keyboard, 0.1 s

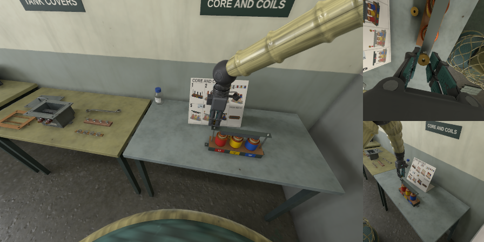R 154 455 490, -1 100 0, -19 0 -98, 26. Base. Camera 642, 0 68 73, 100 0 0

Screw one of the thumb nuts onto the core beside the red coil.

> f3 x6
